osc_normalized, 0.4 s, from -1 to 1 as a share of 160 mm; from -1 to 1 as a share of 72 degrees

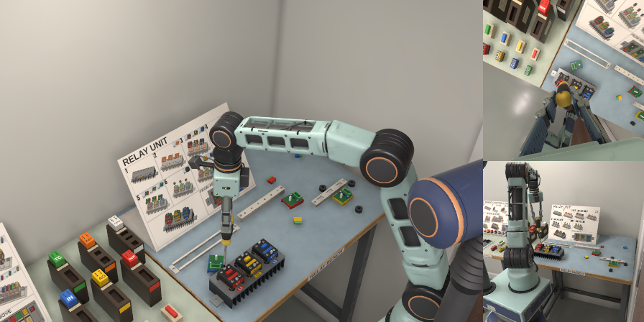R 487 227 275, -1 0 -100, 76 -65 -1, 31. Base. Camera -337 883 1382, 58 -49 -65, -62 -78 4

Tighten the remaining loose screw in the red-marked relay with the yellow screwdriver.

[0.014, -0.019, -0.002, 0.000, 0.001, 0.622, 0.68, 0.000, 0.000, 0.000]
